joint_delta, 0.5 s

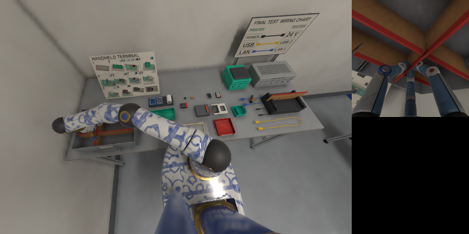R joints -52 82 57 45 -85 75 8, 374 603 68, 41 1 -91, 1 100 1, 0, tips 0 -10 147, 5 4 147, -6 4 146. Torso joints 582. Base. Head -7 63. Camera 3 143 786, 45 -6 -89, -13 -99 0

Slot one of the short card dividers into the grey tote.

R514478519524497519502517t500490500i512506500m492505500 B500500500 E500500
